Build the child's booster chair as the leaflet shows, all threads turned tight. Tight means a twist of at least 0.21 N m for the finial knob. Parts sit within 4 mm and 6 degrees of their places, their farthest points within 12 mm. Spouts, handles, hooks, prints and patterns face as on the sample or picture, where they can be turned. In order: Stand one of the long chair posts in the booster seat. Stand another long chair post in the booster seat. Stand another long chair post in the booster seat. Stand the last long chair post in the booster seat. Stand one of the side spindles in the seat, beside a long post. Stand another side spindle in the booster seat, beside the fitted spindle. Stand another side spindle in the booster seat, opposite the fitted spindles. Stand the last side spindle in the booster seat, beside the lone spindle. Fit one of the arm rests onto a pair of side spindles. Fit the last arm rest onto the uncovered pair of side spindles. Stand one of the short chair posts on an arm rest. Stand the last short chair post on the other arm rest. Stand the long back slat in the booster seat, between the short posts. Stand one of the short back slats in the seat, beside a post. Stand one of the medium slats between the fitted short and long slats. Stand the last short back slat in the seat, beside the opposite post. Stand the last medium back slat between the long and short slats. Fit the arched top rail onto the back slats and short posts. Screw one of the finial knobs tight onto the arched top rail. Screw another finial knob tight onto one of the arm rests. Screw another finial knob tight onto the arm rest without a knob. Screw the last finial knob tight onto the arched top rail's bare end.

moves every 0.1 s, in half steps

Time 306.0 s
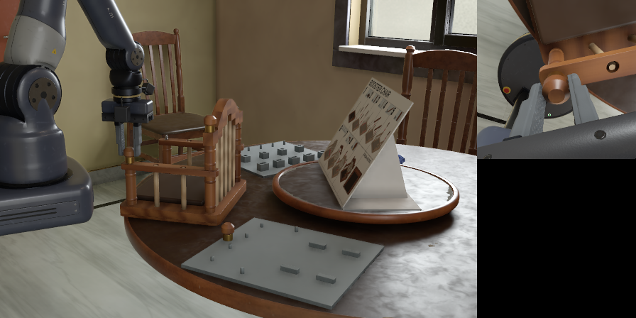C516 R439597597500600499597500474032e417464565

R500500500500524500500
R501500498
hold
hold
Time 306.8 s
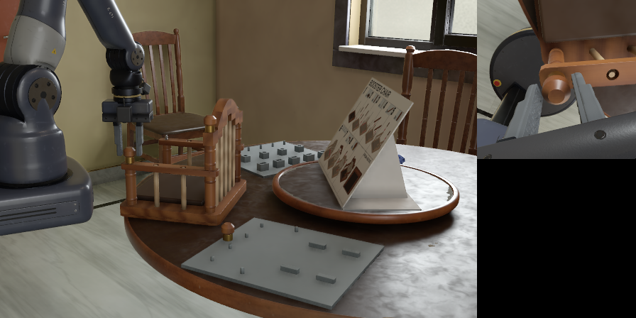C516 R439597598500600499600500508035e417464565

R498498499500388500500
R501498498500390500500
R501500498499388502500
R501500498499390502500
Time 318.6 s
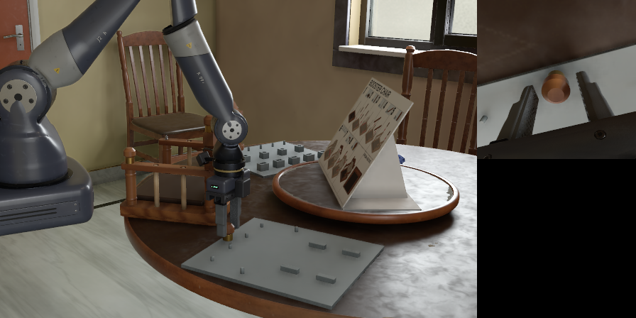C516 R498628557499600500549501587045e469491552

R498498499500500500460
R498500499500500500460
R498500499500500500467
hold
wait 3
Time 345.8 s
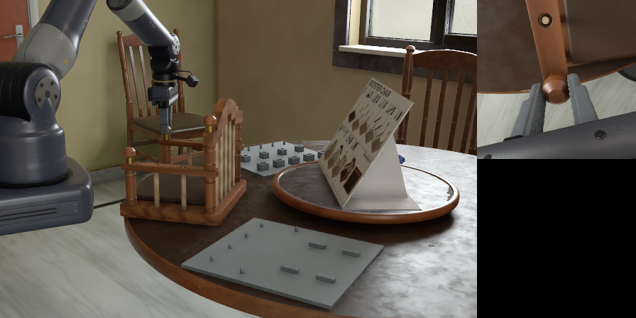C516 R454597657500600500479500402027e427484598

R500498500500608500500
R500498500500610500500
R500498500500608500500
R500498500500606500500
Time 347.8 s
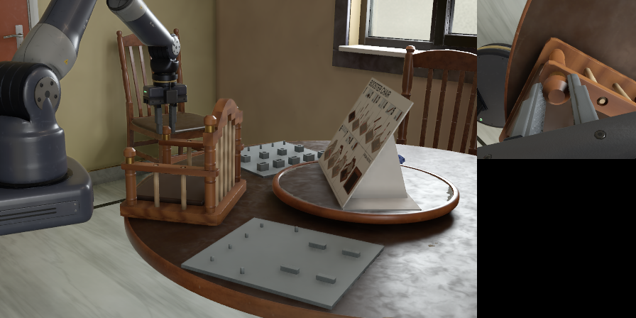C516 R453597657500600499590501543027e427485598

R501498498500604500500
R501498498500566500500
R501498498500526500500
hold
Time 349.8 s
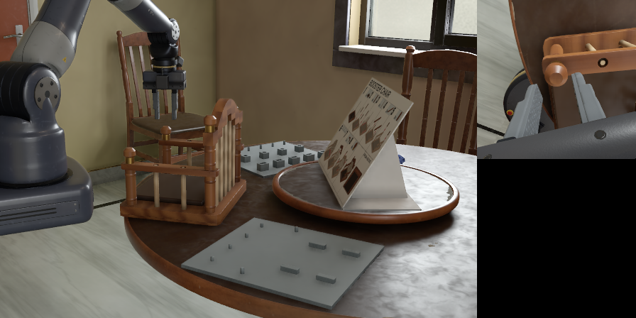C516 R453587657500600500600500495036e425480594

R500486500
hold
R499500497
hold
hold
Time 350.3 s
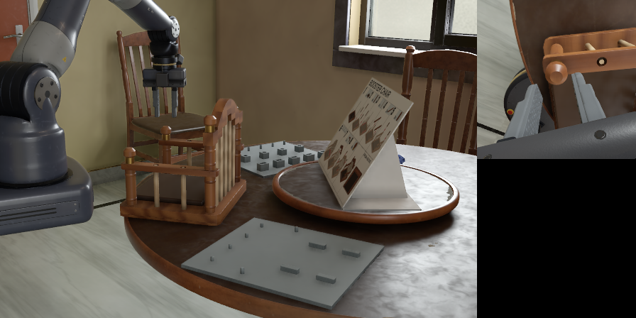C516 R454586657500600500600500495036e425480593

B500503498
B500508495
B501515491
B501522487
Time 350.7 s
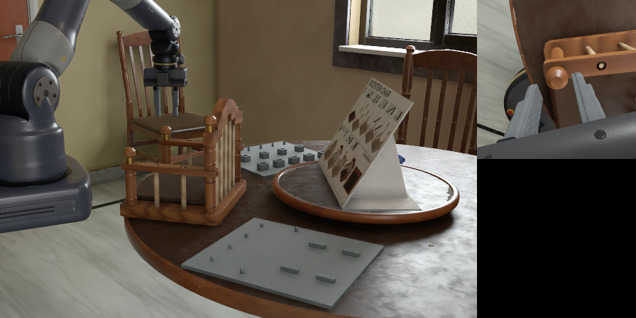C516 R454586660500600500600500493036e424480596

B501528483
B502533479
B503538475
B503543472
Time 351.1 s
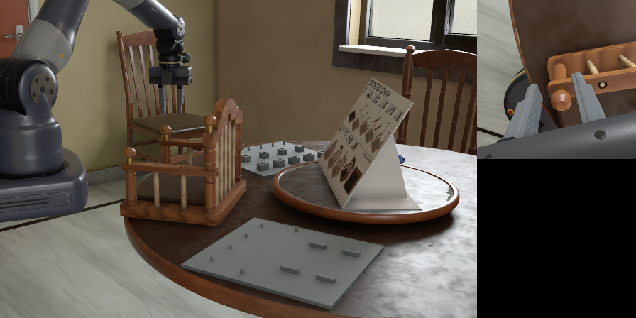C516 R457586669500600500599500486036e423480606

B503549469
B503553467
B503557464
B504561462
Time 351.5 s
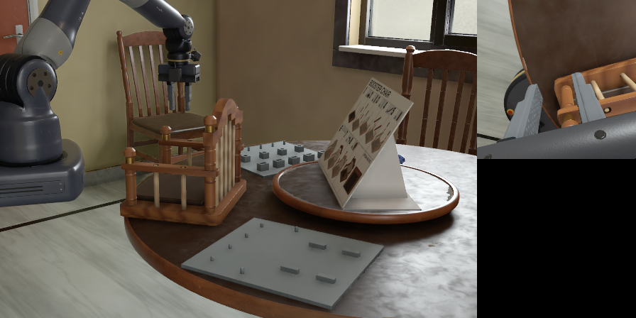C516 R462586683500600500597500476036e421480623

B505565459
B505567457
B505568457
B505570455
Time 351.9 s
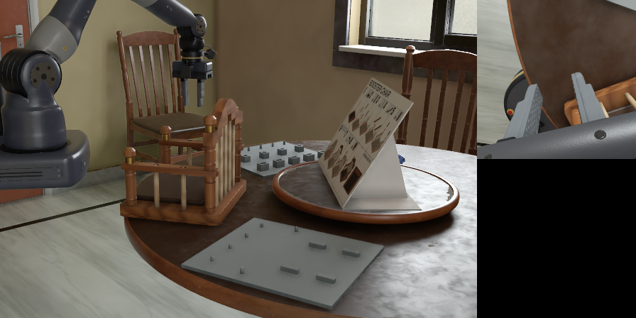C516 R470586700500600500593500463036e422480646

B506571455
B506574453
B505573454
B505573454
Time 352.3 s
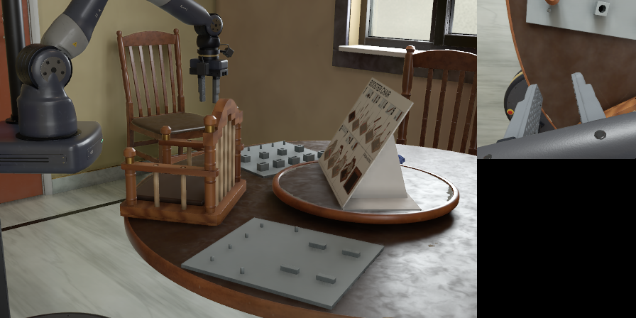C516 R481586716500600499587500451036e426480669

B505571456
B506570456
B505568456
B505565458
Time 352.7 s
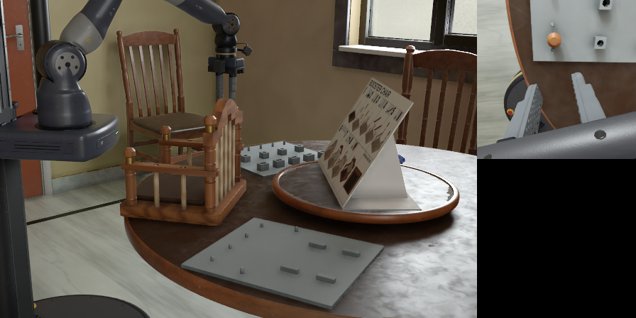C516 R494586730500600500580500439036e434480691

B504562461
B504558463
B504555465
B503550469
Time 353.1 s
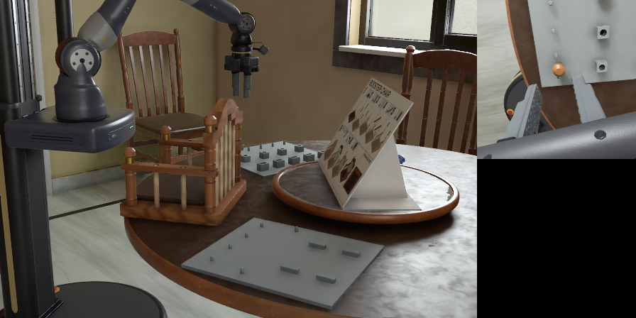C516 R506586741500600500572500431036e442480709

B503546472
B503541474
B502535477
B501529481
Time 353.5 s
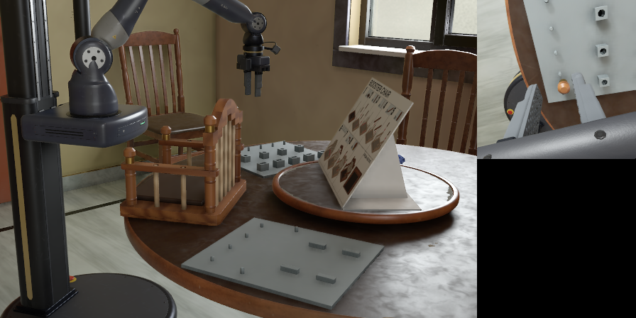C516 R515586747500600500567500426036e449480721

B501524485
B501517489
B500511493
B500505497
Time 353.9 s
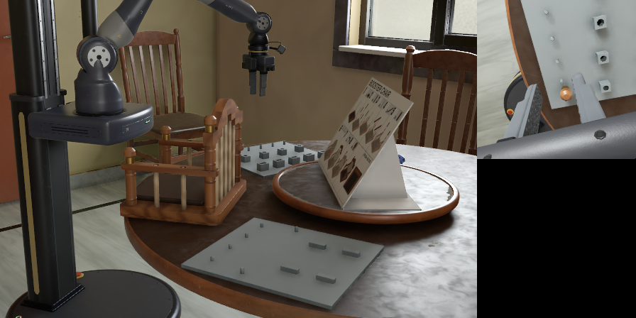C516 R519586749500600500565500424036e452480726

hold
hold
R498498499
hold
hold
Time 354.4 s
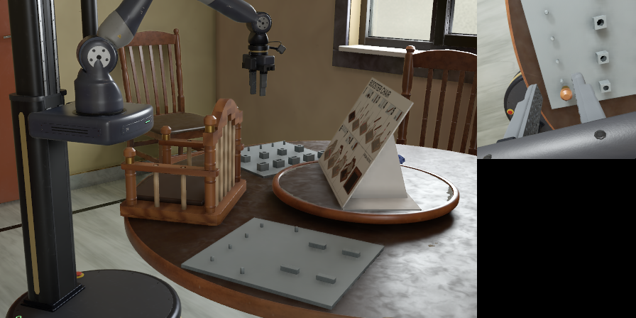C516 R519586749500600500565500424036e453480726

R493496496500496500509
R487494490500492500500
R479500485500486500500
R472510480500478500500
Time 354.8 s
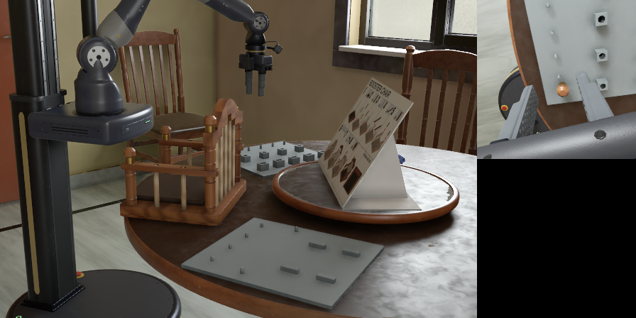C516 R516586747500600499571500430045e451478725

R465520474500472500500
R458524469500468500500
R456528468500466500500
R456530468500464500500
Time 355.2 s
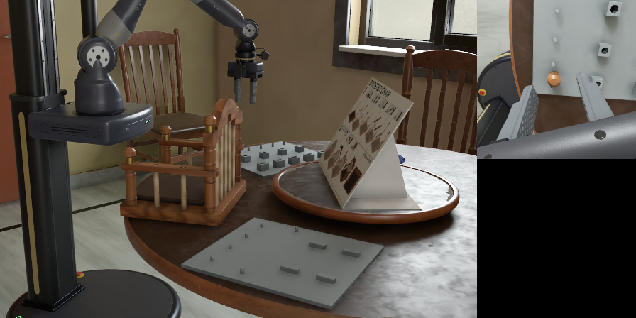C516 R507592741500600500586500449045e448476723

R456534468500466500500
R458540469500466500500
R461558471500468500500
R465574474500472500500
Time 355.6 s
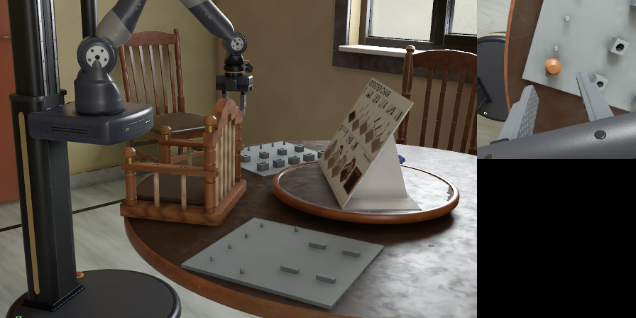C516 R498603735500600500596500472045e449476721

R475576480500482500500
R486566489500490500500
R493550496
R497532498
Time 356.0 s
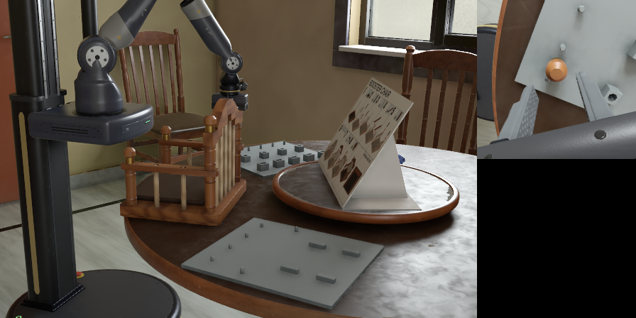C516 R496616733499600500598501479045e457483723

R498512499
R498502499
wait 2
R498512499
R498526499
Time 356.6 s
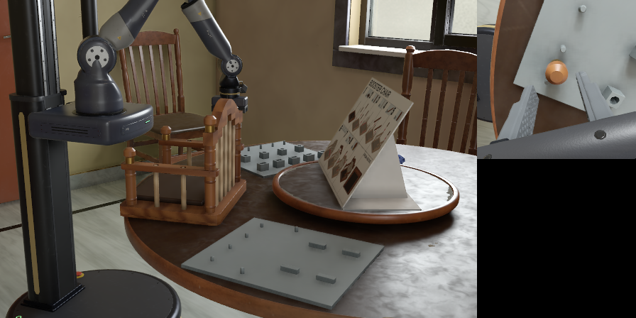C516 R496619733500600500598500479045e459485723

R500536500
R500540500
R498534499
R498524496
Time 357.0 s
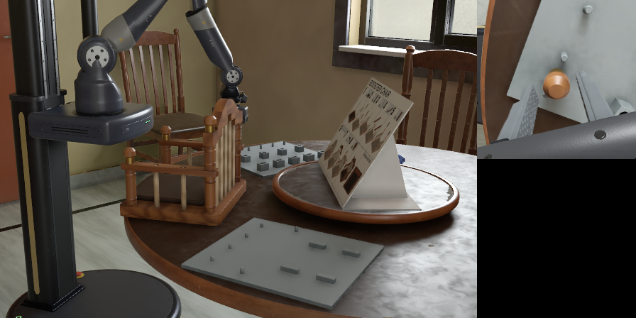C516 R496627733499600500598500479045e464490724

R497512498
R498504499
hold
R498498499500500500460
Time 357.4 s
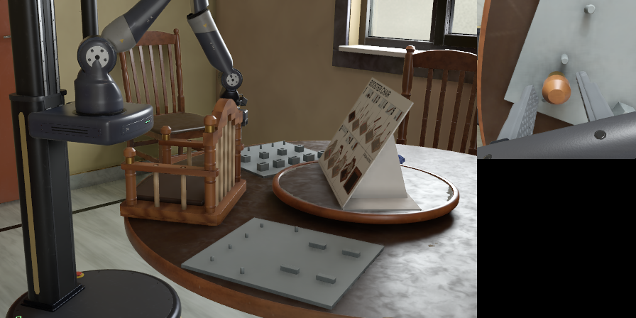C516 R496629733500600500598500479045e465492725

R498498499500500500460
R498498499500500500460
hold
hold
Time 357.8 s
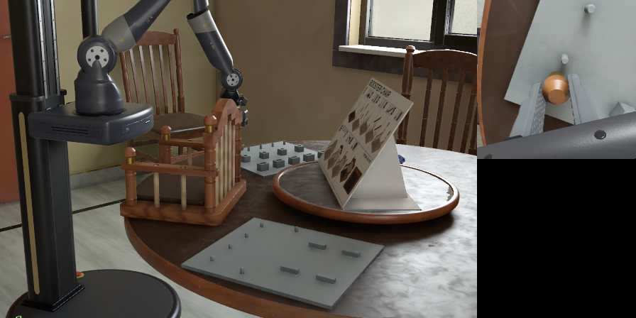C516 R496628733499600500598501479027e465492725

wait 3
R498482499
R499464497
R499448494500498500500
R498438487500494500500
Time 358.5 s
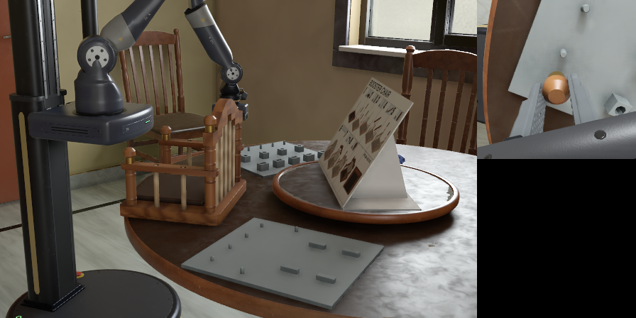C516 R496622732499600500598500479027e461487723

R502432466500486500500
R504434444500476500500
R506440426500470500500
R505448419500466500500
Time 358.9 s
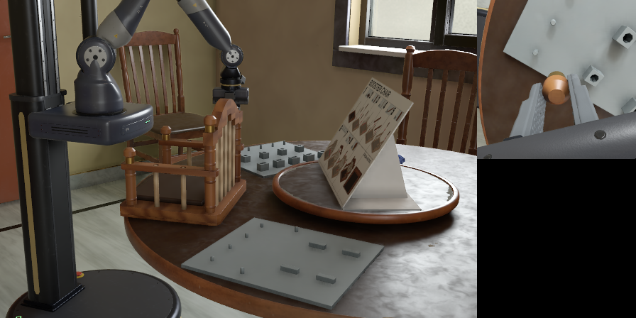C516 R497608722500600500600500495027e453478715

R506450417500464500500
R507450415498464499500
R507450415498464499500
R507450415500464500500
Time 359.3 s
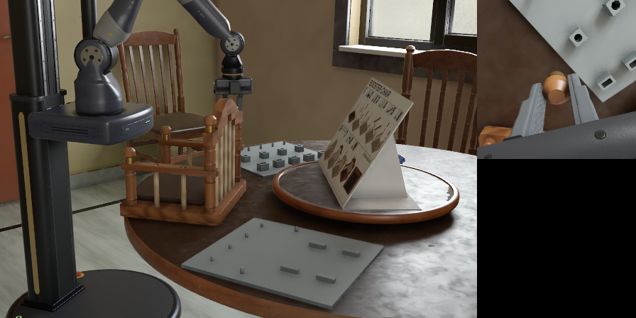C516 R499597704500600500597500522027e446473705

R507448415499464502500
R506450417497464501500
R506450417498464499500
R506450417500464500500
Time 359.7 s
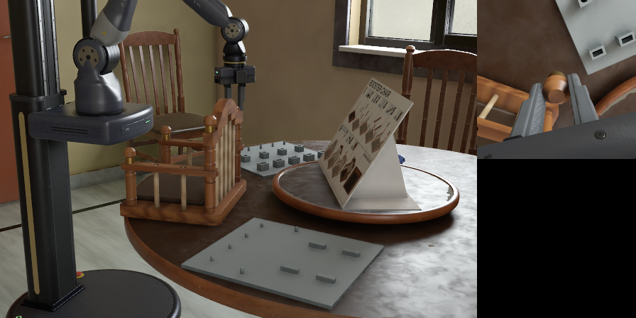C516 R500587685500600500588500548027e440470698

R509448416500464500500
R507450415500464500500
R506452417498464499500
R506452417497464501500
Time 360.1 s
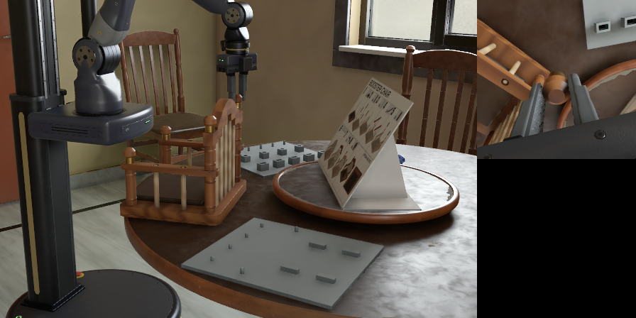C516 R502576667500600501572500570027e437469692

R507450420499464502500
R506454422500466500500
R504464432498472499500
R504478448498478499500
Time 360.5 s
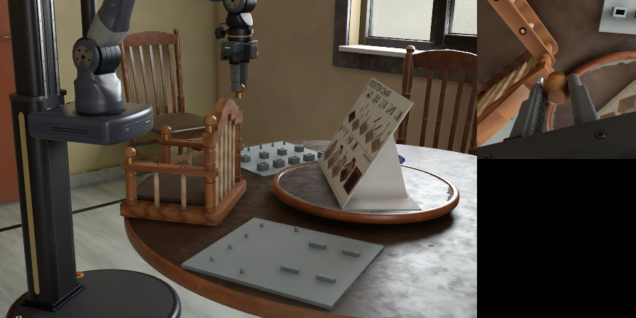C516 R504566650500600500552500585027e437471686

R503496469500486500500
R502508482500492500500
R500508493
R498502499
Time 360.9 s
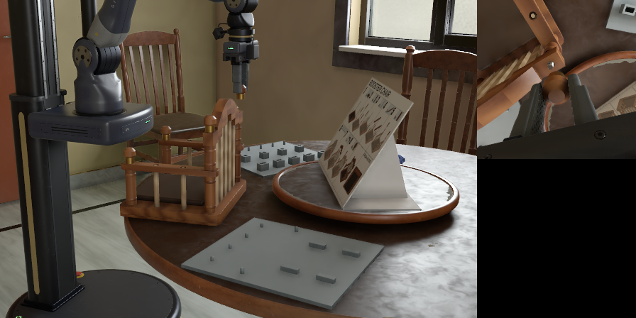C516 R505567646500600500546500589027e438472683

hold
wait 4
R499500502
hold
hold
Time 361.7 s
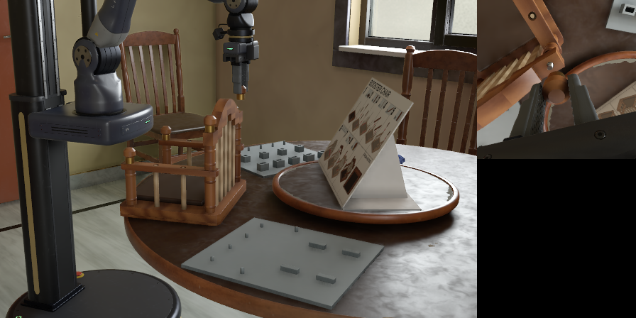C516 R505567646500600500546500589027e438472684

R497498501
hold
R493498500
R484498499
R480496497
hold
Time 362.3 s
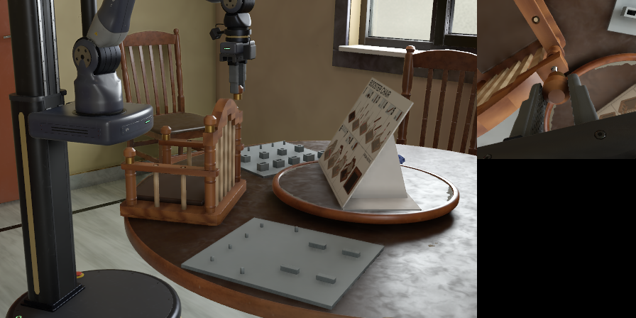C516 R502567646500600500546500589027e437471684

hold
hold
R500510500
R498522499
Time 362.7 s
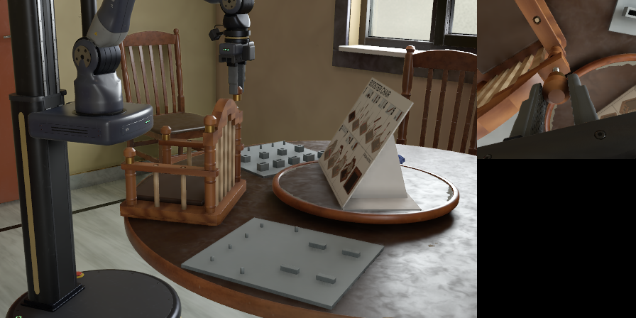C516 R502568646500600500546500589027e437471684

R497522501
R497516501
R500514500
R498514499
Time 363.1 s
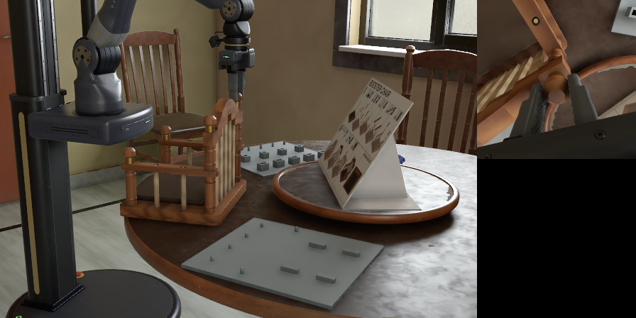C516 R502572646500600500546500589027e438472683

R497512501
R497510501
hold
R500500500
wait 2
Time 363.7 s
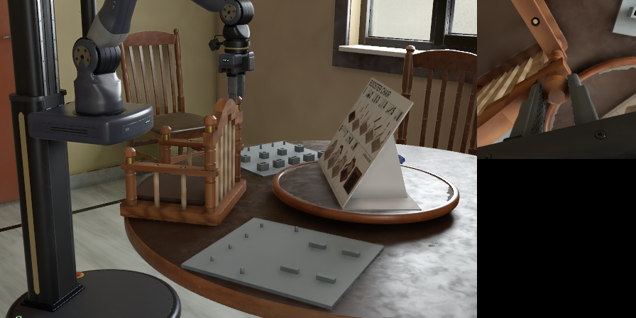C516 R502574646500600500546500589027e439473682

R500500500500540500500
R500500500500582500500
R500500500500598500500
R500500500500600500500
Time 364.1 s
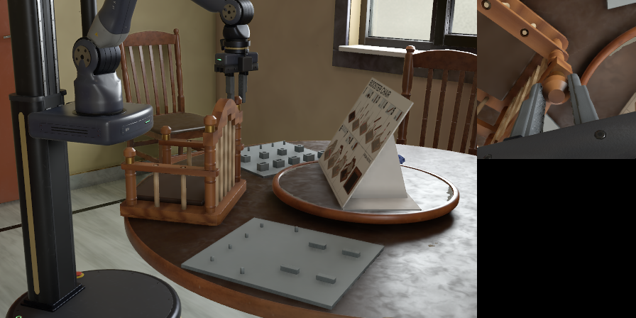C516 R502574646500600500582500557027e439473682

R500500500500598500500
R500500500501600498500
R500500500501598498500
R500500500500600500500
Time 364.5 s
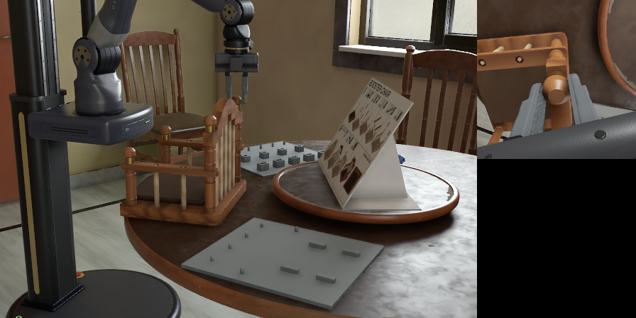C516 R502574646499600500599501487027e439473682

R500500500501600498500
R500500500501598498500
R500500500501598498500
R500500500501600498500
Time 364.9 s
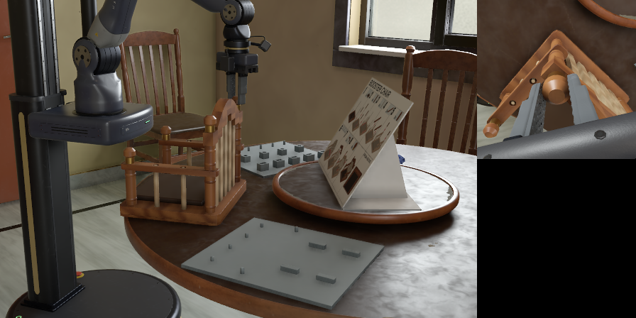C516 R502574646499600500564500423027e439473682

R500500500501600498500
R500500500500598500500
R500500500500598500500
R500500500499592497510
